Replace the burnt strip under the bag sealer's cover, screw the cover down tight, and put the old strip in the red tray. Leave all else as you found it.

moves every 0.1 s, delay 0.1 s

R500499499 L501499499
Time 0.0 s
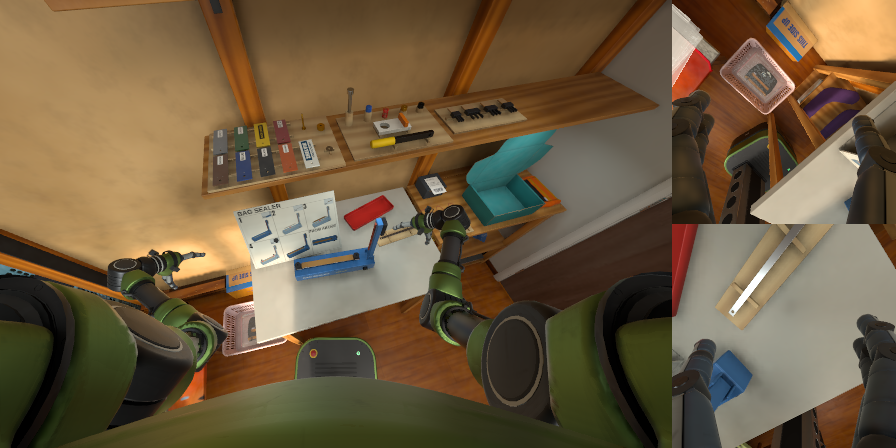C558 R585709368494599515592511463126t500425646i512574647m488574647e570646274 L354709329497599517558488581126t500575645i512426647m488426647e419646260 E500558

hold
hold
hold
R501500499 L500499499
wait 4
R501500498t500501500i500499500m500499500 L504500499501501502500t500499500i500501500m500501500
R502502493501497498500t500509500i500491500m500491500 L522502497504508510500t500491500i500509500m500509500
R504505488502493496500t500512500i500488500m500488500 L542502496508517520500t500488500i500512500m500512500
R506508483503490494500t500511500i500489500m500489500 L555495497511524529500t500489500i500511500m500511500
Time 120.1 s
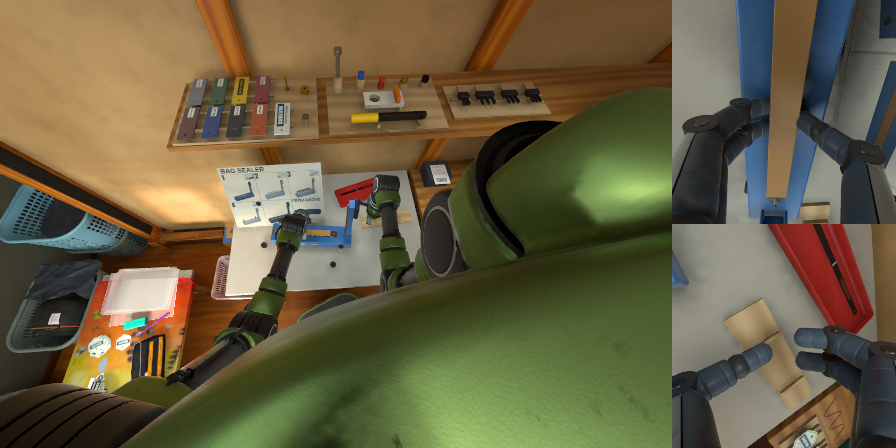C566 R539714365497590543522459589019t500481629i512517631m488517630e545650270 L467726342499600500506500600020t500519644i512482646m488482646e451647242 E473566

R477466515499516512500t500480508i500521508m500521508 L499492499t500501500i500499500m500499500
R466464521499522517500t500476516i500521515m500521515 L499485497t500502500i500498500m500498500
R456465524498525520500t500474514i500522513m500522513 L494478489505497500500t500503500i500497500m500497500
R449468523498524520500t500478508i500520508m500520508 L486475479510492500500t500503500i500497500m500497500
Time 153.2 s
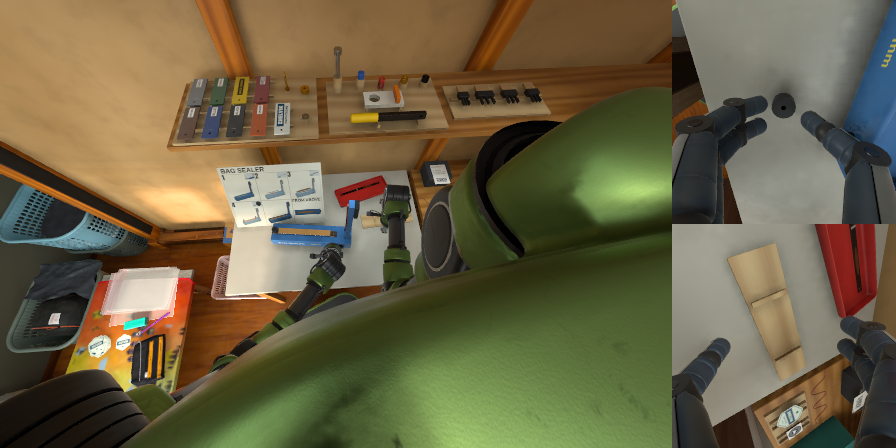C566 R553716355504590543504457590102t500440645i512559647m488558647e544649262 L498732309500600500503500600031t500525645i512477646m488477646e450650224 E473566

hold
hold
hold
hold
L500501499
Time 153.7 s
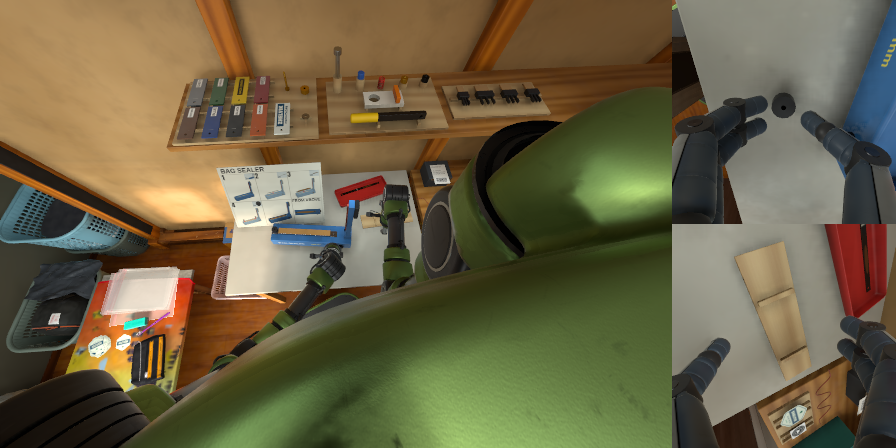C566 R553717355504591542504458591102t500440645i512559647m488558647e544650262 L498732309500600500503500600031t500525645i512477646m488477646e450650224 E473566

L501509500
L502517501499499500500
L501520501
L500517500
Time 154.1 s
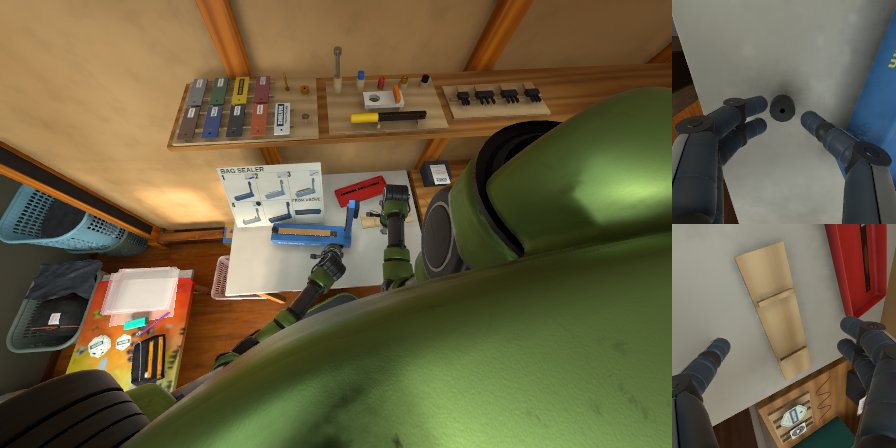C566 R553717355504591542505458591102t500440645i512559647m488558647e544649262 L498736310500600500503500600031t500525645i512477646m488477646e451649227 E473566

L500510499
hold
L500501499
hold
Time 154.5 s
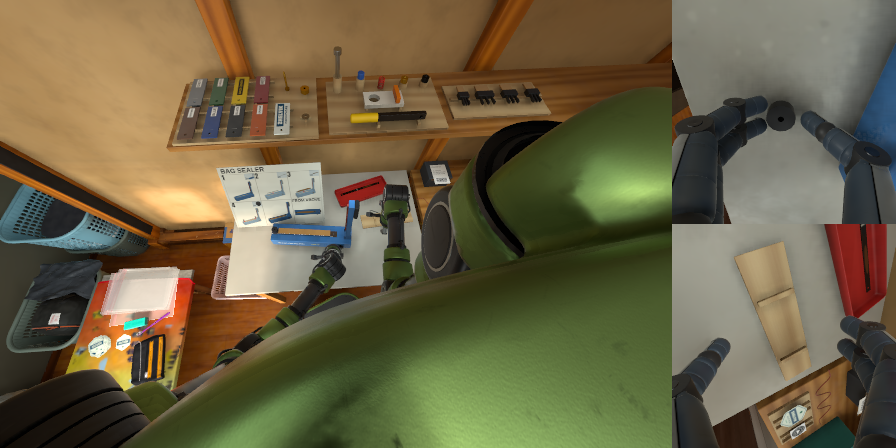C566 R553717355504591542505458591102t500440645i512559647m488558647e544649262 L499739310500600499502501600031t500525645i512477646m488477646e452649228 E473566

hold
Lt500497500i500503500m500503500
Lt500496500i500504500m500504500
Lt500496500
Lt500496500i500504500m500504500
Lt500496500i500504500m500504500
